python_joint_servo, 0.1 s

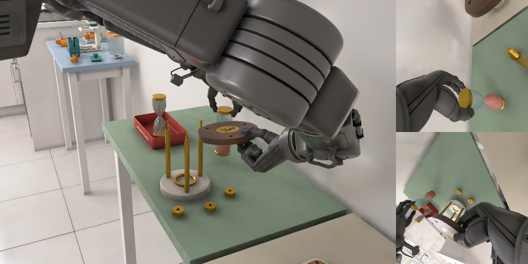R joints 39 69 -73 83 146 -60 67, 427 -268 199, 5 99 11, 1 11 -99, 9, tips 12 27 105, 20 49 105, 5 49 105, -8 36 48, -18 35 44. L joints 68 8 -97 66 48 -36 5, 595 -75 153, 32 15 -94, -41 91 1, 35, tips 13 -14 105, 20 -61 105, 5 -61 105, -8 -33 50, -18 -33 45. Torso joints 931. Base. Camera -127 -685 533, 65 63 -42, 70 -71 1
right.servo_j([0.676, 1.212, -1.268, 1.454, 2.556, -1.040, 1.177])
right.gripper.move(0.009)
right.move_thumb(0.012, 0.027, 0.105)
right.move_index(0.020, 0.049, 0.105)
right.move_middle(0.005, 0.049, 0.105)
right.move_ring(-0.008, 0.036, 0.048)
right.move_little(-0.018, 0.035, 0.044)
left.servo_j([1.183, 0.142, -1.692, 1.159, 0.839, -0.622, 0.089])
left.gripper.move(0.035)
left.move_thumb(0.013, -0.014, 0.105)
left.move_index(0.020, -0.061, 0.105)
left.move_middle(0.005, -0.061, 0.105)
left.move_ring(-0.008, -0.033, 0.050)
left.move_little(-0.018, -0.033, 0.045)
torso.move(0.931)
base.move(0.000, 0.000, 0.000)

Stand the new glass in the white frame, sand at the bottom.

right.servo_j([0.674, 1.211, -1.267, 1.452, 2.558, -1.042, 1.175])
right.gripper.move(0.000)
right.move_thumb(0.013, 0.034, 0.103)
right.move_index(0.020, 0.047, 0.104)
right.move_middle(0.005, 0.046, 0.104)
right.move_ring(-0.008, 0.035, 0.049)
right.move_little(-0.018, 0.035, 0.045)
left.servo_j([1.151, 0.288, -1.644, 1.540, 0.564, -0.879, 0.435])
left.gripper.move(0.020)
left.move_thumb(0.013, -0.025, 0.103)
left.move_index(0.020, -0.055, 0.104)
left.move_middle(0.005, -0.055, 0.103)
left.move_ring(-0.008, -0.034, 0.048)
left.move_little(-0.018, -0.034, 0.043)
